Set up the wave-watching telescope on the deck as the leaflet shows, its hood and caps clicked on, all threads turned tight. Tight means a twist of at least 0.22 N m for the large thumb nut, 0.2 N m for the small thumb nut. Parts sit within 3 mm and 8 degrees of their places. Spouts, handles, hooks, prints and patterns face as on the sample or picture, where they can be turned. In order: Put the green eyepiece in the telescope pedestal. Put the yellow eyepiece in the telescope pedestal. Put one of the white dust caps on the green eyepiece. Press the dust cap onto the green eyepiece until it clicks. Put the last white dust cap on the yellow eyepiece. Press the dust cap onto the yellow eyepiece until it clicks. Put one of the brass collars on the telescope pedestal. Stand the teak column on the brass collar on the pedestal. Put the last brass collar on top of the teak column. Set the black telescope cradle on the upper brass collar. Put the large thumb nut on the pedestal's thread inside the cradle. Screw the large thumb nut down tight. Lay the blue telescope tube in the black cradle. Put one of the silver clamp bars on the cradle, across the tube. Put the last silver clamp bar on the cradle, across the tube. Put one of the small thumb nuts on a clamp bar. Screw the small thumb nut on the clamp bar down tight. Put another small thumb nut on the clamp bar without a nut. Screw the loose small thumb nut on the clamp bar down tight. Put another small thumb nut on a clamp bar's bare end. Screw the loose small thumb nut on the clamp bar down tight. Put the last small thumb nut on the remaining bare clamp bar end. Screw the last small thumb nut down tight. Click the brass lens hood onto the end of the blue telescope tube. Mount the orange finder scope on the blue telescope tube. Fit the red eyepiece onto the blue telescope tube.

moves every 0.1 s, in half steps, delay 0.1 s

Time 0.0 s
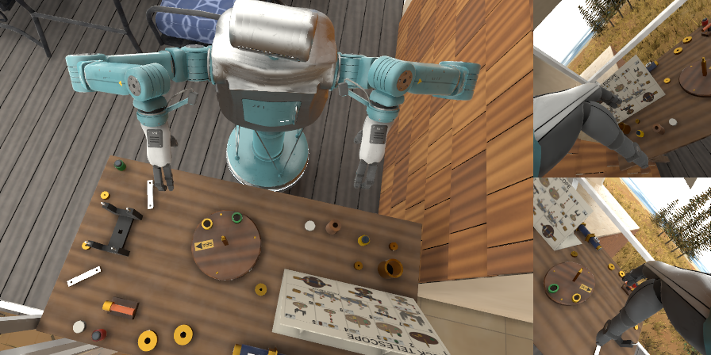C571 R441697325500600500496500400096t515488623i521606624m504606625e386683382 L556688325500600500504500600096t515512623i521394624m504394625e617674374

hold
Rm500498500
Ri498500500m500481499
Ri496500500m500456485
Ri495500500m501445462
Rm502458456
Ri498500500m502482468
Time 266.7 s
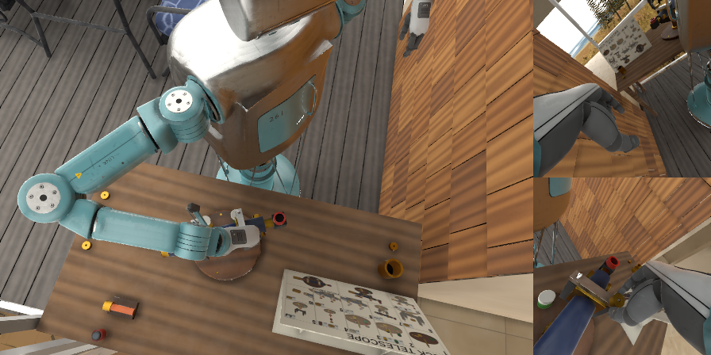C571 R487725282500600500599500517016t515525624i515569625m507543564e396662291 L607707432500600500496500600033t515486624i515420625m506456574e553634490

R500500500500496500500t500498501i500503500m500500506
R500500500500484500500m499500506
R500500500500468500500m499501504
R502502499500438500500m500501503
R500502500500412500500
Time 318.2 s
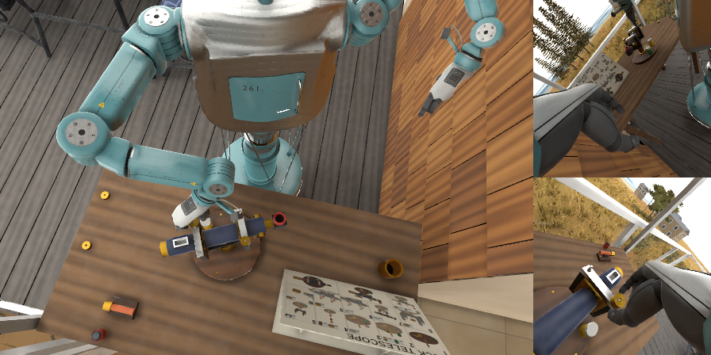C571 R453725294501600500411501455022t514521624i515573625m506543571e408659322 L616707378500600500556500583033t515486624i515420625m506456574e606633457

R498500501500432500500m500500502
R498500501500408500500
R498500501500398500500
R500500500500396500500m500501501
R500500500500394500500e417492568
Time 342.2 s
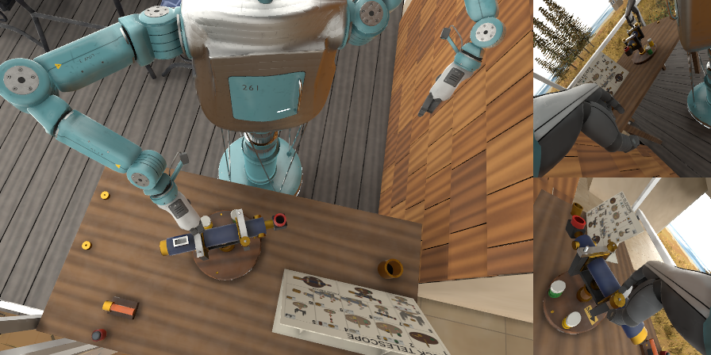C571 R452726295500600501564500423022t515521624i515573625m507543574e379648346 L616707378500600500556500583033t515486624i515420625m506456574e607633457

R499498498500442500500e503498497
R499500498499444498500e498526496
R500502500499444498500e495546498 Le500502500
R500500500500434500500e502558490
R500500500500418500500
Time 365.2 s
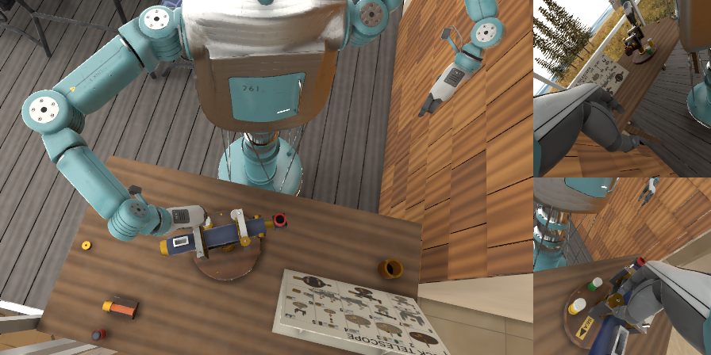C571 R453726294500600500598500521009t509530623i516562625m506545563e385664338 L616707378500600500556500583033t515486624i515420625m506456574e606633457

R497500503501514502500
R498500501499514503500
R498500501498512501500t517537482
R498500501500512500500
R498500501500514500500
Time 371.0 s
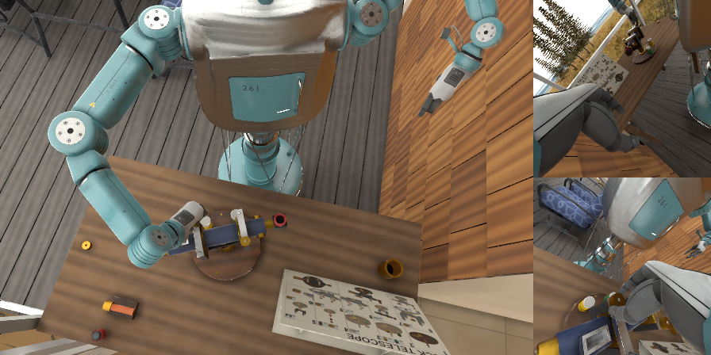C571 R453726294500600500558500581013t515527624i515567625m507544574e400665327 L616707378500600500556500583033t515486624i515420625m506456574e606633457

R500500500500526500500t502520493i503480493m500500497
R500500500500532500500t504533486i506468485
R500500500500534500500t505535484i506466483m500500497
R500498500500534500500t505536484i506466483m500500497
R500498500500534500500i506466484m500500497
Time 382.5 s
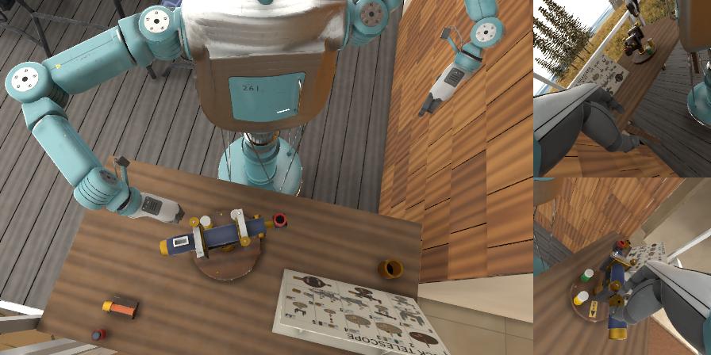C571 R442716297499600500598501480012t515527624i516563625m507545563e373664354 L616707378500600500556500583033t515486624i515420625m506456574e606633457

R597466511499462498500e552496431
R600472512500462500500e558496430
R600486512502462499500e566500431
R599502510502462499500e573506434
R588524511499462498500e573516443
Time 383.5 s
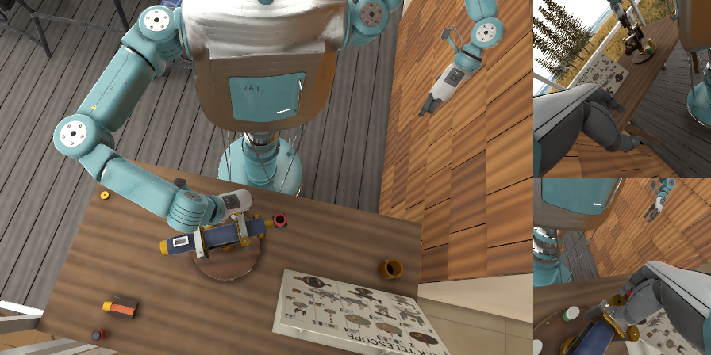C571 R483718302500600501591500541012t515527624i515563626m507545563e402669326 L616707378500600500556500583033t515486624i515420625m506456574e606633457

Rt500506499i500494499
Rm499500501
Rt500506499i501493498
Rm500499502
hold
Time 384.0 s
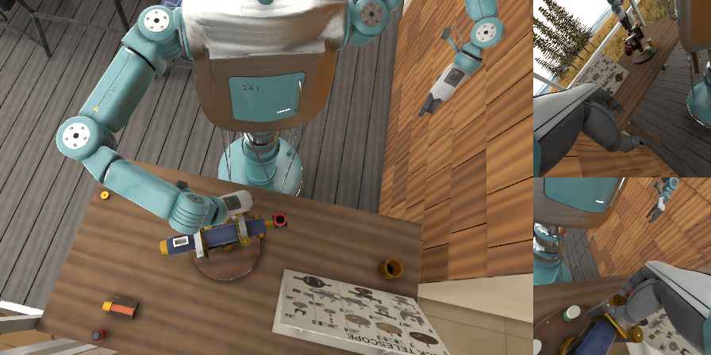C571 R483720302500600501591500541013t515527624i515564626m506545563e402670326 L616707378500600500556500583033t515486624i515420625m506456574e606633457

hold
R500500500
R499504503498500496500
R500506504499500492500
R499508503
R501510502
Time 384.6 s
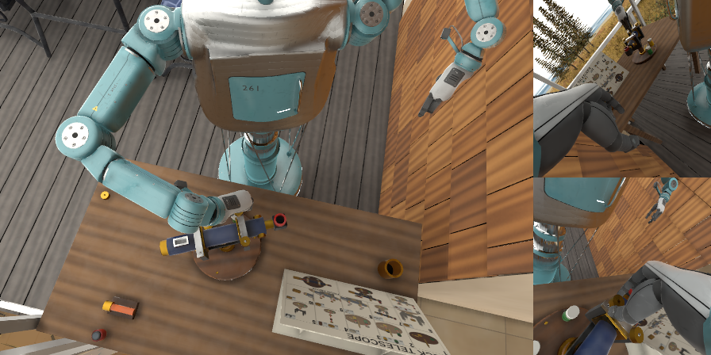C571 R483720302502600500591498541012t515526624i515564626m507544565e401670327 L616707378500600500556500583033t515486624i515420625m506456574e606633457

R501512502
R501512502
R500510500
R500510500
R500510500
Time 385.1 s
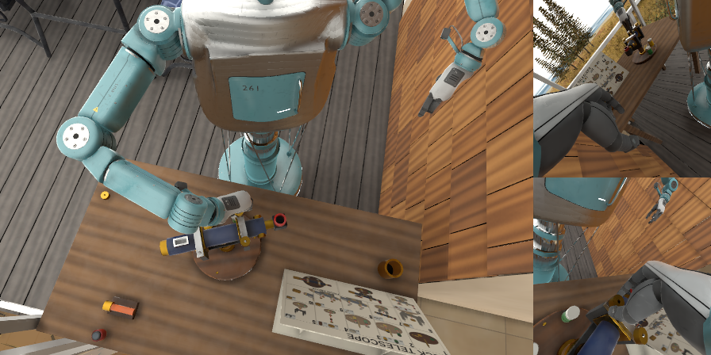C571 R483723302503600500591497541012t515526624i515564626m507544565e401672327 L616707378500600500556500583033t515486624i515420625m506456574e606633457

R500510500
R500506500
Rt500507498
Rt500509498i501492498m500501500
Rt500510498i501491498m500501499
R500500500t501512497i502489497
Ri502488497m500500499
Rm500500499
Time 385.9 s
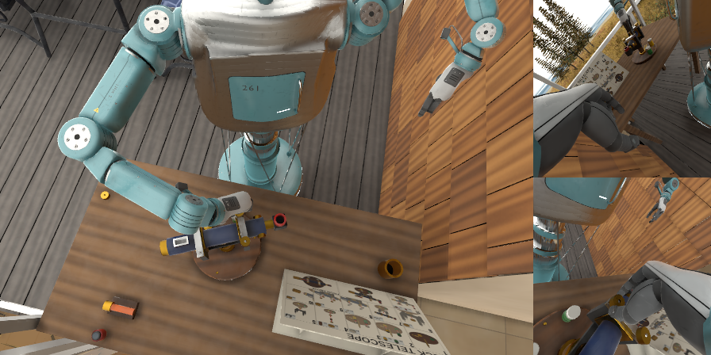C571 R483724302503600500591497541012t515527624i515564626m507545564e401673327 L616707378500600500556500583033t515486624i515420625m506456574e606633457

hold
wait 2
R500500500500524500500t500510498i501490497
R500502500502550499500t500507498i501493498
R500502500502572499500t500508498
R499502498503584501500t501509498i501492498
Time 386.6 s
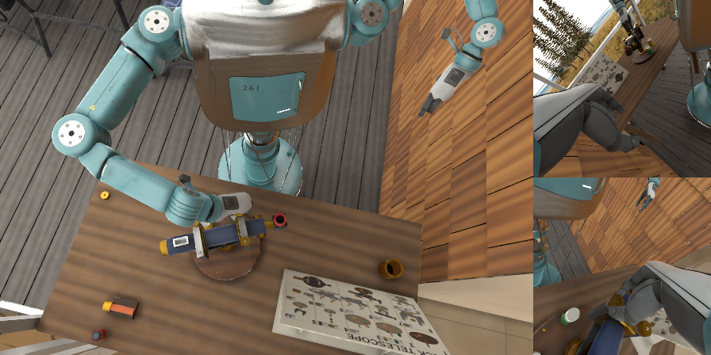C571 R483724302503600500598497519012t514527624i516564626m507545563e398672329 L616707378500600500556500583033t515486624i515420625m506456574e606633457

R498500501504588500500t502511498i501489497
R498502501504588500500t502512497i501487496
R498502501504588498500t502513497i502485496
R498502501502592499500t503514496i503483495
R498502501503598501500t503516496i503482494
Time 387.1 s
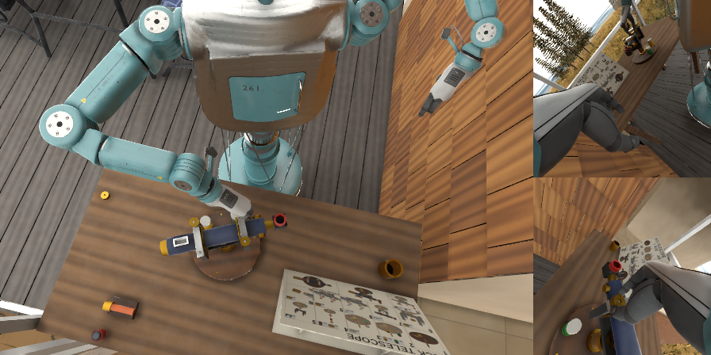C571 R483724302503600500584497446011t514529624i515565626m507545563e391671334 L616707378500600500556500583033t515486624i515420625m506456574e606633457

R497502499504604500500t503515496i503481494
R498502501504608500500
R498500501504612500500
R498500501503612501500
R497502503505608502500e600514459
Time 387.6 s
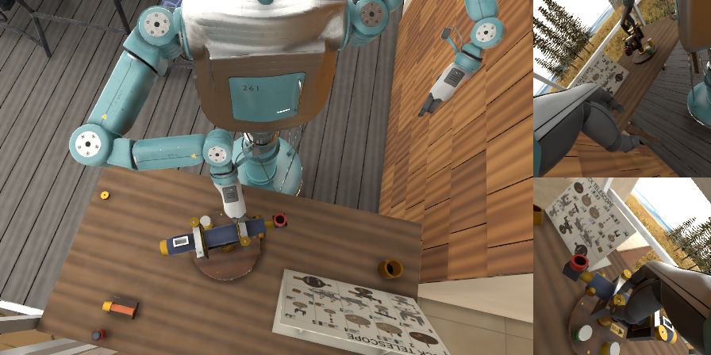C571 R483724302505600500507500400011t515529624i516565626m507545563e403680328 L616707378500600500556500583033t515486624i515420625m506456574e606633457

R500502504505606502500e600472455
R500502504506606504500t502513496i502482494e596422450
R498502505506608504500t502511497i502485495e593404458
R498500505505596502500t501505499i501494499e576424475
R499500507505576502500t499500500i500501500e556456488
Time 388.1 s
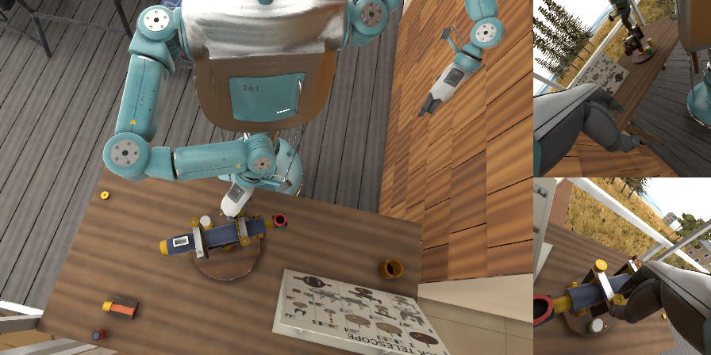C571 R483724302504600499424503436011t515529624i516564626m507545563e427670318 L616707378500600500556500583033t515486624i515420625m506456574e606633457

R500500504505546502500t500499500
R500500504t500498500i500501500
Rt500498500i500501500
Rt500496500i500504500m500500501
R501500502500500500500t500494500i499508499m500499505
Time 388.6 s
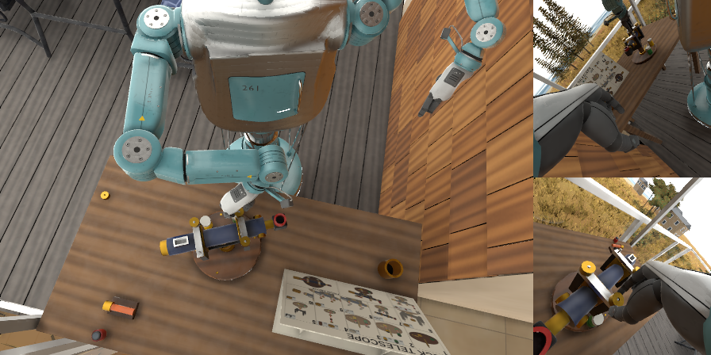C571 R483724302503600500409503459015t515527624i516568626m507545563e434665316 L616707378500600500556500583033t515486624i515420625m506456574e606633457

Ri499506499m500500506
Ri499502499m499500506
R499500498501494502500m499500506e502488499
R501502497500480504500e504476498
R500502496499458507500
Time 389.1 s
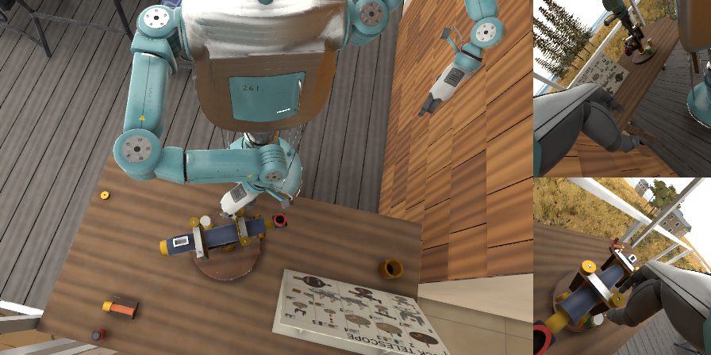C571 R483724302503600500410502456023t515521624i515574625m506544572e434664316 L616707378500600500556500583033t515486624i515420625m506456574e606633457

R499502498500430504500m500500502
R499500498501408502500e445470505
R498500501500398500500
R500500500500394500500e420464516
R500500500500394500500
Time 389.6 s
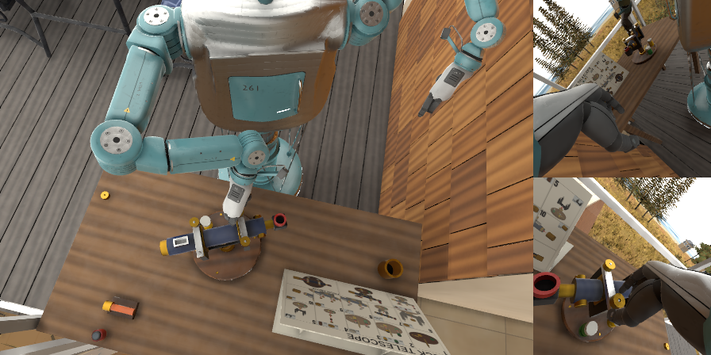C571 R483725302500600500452500412023t515521624i515574625m506544574e425657317 L616707378500600500556500583033t515486624i515420625m506456574e607633457

R500500500500396500500e405474532
R498500501502396499500
R498500501502396499500e418478541
R500500500502396499500
R499500498502404499500e462464528 Le498500501
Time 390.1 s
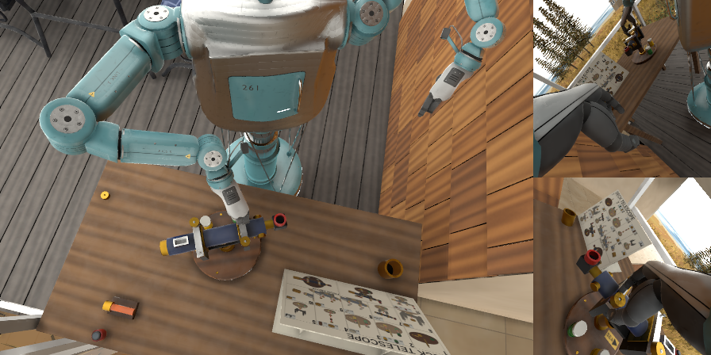C571 R482725302499600500551501414023t515521624i515574625m506544574e403651325 L616707378500600500556500583033t515486624i515420625m506456574e607633457

R501498497501422497500
R501498497499440498500
R502500499500448500500
R499500498500450500500
R500498496500454500500e514488496
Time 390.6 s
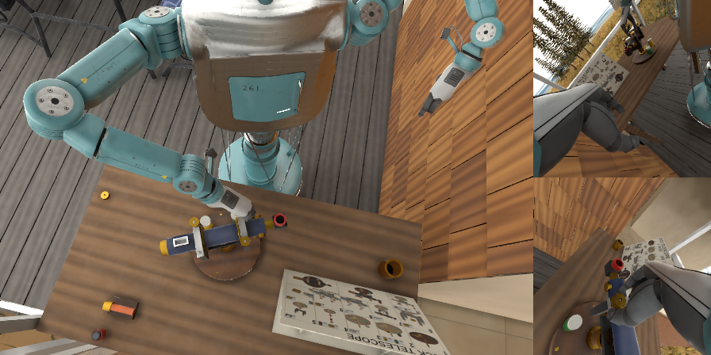C571 R483725302499600500590501456023t515521624i515574625m506544574e400641328 L616707378500600500556500583033t515486624i515420625m506456574e606633457

R501498497499456498500
R501502502500456500500e473570499 Le499502503
R498500501500456500500
R498500501500444500500e495576494
R500500500500422500500
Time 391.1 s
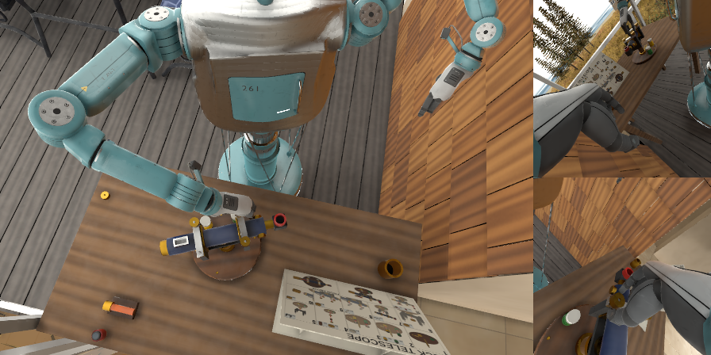C571 R482725302500600500600500498023t515521624i515574625m506544574e399649328 L616707378500600500556500583033t515486624i515420625m506456574e606633457

R500502500500402500500t500505500i500496500
R502502499500394500500t500510500i500490500
R503500501500402500500t500502500i500498500e575520466
R501500502500418500500t501507499i501493499m500500498
R500500500500454500500t501513497i502488497m500500497
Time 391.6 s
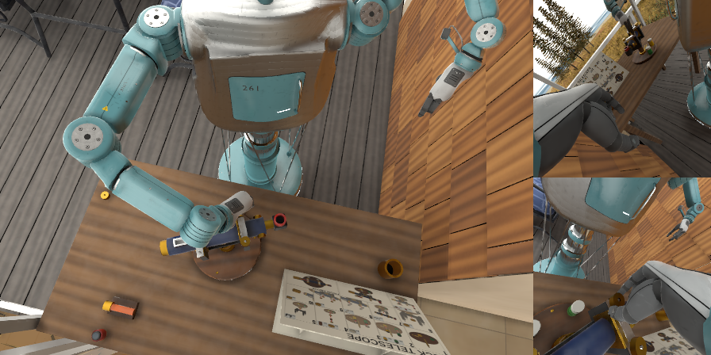C571 R483725302501600500569499572015t515526624i515568625m506544574e410661321 L616707378500600500556500583033t515486624i515420625m506456574e606633457

R498500501499504503500t501517495i502484495m500500497
R498500501499554503500i501487496m500500497e455488516
R498500501498590501500t501516495i501486496m500500497
R500500500500604500500m500500497e421472538
R500500500500602500500m500500497
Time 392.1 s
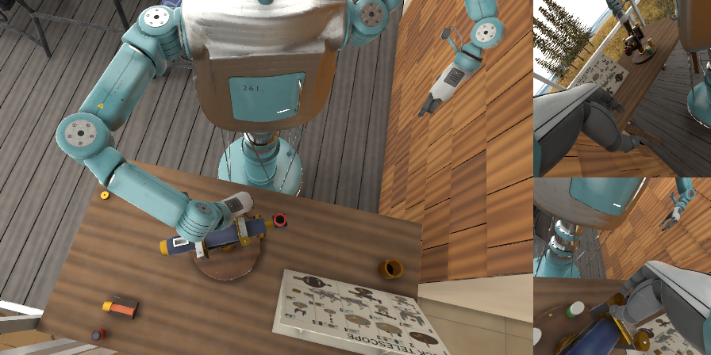C571 R483725302499600500588501548010t515529624i515565625m506544569e407660323 L616707378500600500556500583033t515486624i515420625m506456574e606633457

R499500498500594500500m500500497e459440527
R500500500499578498500
R500500500499562498500m500500497
R500500500500554500500e512440503
R500500500502552499500
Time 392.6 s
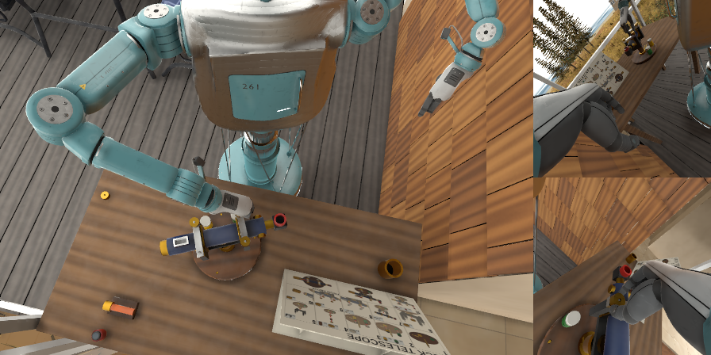C571 R483725302500600499598500479010t515529624i515565625m506544565e398648328 L616707378500600500556500583033t515486624i515420625m506456574e607632457

R500500500502556499500m500501498
R500500500500562500500
R500500500500570500500
R499500498500580500500
R499500498500596500500e531534475
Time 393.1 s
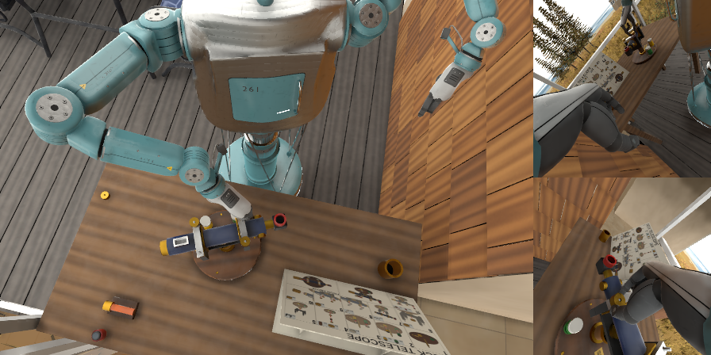C571 R483725302500600500573500432011t514530623i515565625m506545562e398647329 L616707378500600500556500583033t515486624i515420625m506456574e606634457

R499500498500608500500
R500500500498616501500
R500500500498618501500e601526457
R500500500500616500500
R500500500500616500500e602516474
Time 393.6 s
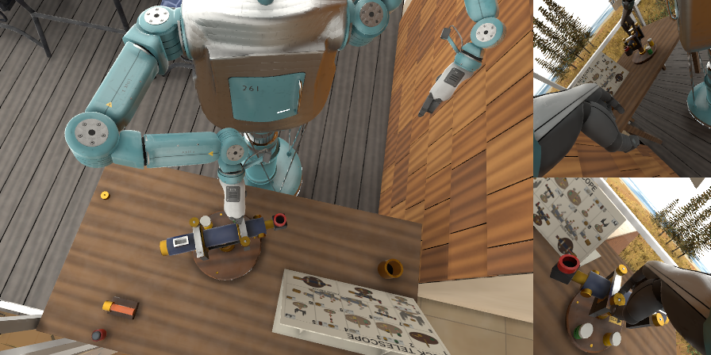C571 R483725302500600500486500401011t515529624i515565625m506545562e414655320 L616707378500600500556500583033t515486624i515420625m506456574e606633457

R500500500501616502500e606484481
R500498500501610502500t502510498i502490498e596462490
R500498500500590500500t500502500i500498500
R500498500500564500500t500499500i500501500e539504498
R498500501500534500500t500499500i499501500
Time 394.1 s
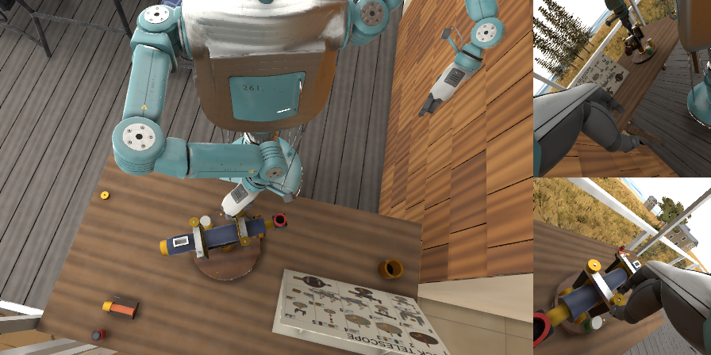C571 R483725302500600500413500451012t514528624i515566625m506545562e436653316 L616707378500600500556500583033t515486624i515420625m506456574e607633457

Rt500498500i500502500
Rt500498500i500502500
Rt501495500i500505500m500499503
Rt501495500m500499506
Rm500500507
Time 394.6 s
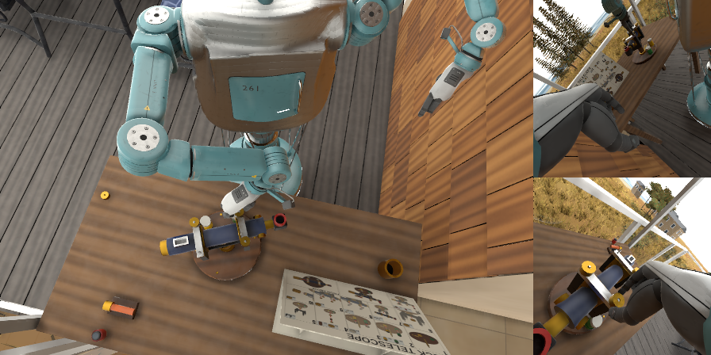C571 R483725302500600500409500459018t514524624i515570625m506544564e438654316 L616707378500600500556500583033t515486624i515420625m506456574e606633457

Ri500502500m500500506
R500500500500490500500t500499500m500500502
R500502500500474500500m500500502
R500502500500446500500m500500502
R500500500500418500500e460472505
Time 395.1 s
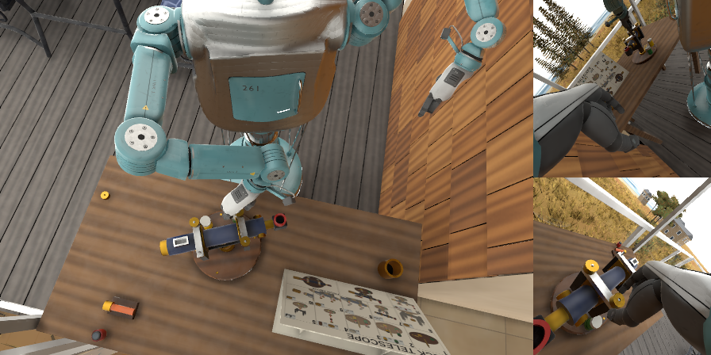C571 R483725302500600500415500448022t515521624i515573625m506544571e438653316 L616707378500600500556500583033t515486624i515420625m506456574e606633457

R500500500500400500500m500500502
R500500500500396500500m500500502e431466513
R500500500500396500500
R500498500500396500500e410474525
R498500501500396500500m500500501
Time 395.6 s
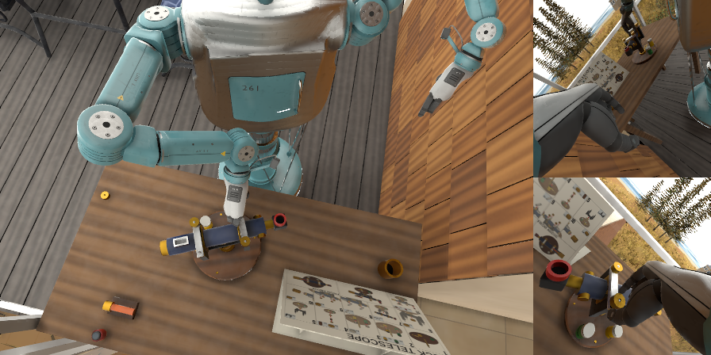C571 R483725302500600500486500401022t515521624i515573625m506544573e423646318 L616707378500600500556500583033t515486624i515420625m506456574e606633457

R498500501502396499500e413484537
R498500501502396499500e417492540
R499500498500396500500
R499502498500416500500
R500496496499446498500
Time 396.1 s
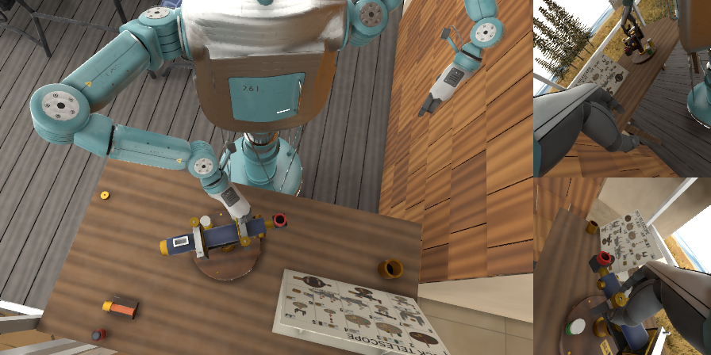C571 R482725302499600500571500429022t515521624i515573625m506544574e402643327 L616707378500600500556500583033t515486624i515420625m506456574e606633457

R502498499502466499500
R502500499502470499500
R502500499502470499500
R500502500500472500500
R498500501500472500500e539458498
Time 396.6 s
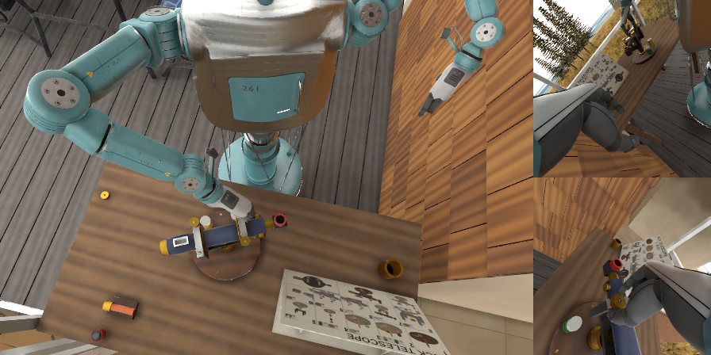C571 R483725302500600500590500455022t515521624i515573625m506544574e405634328 L616707378500600500556500583033t515486624i515420625m506456574e606633457

R499500498500474500500
R501498497498474501500e497510497
R502502499500474500500
R498502501500474500500
R496500500500476500500
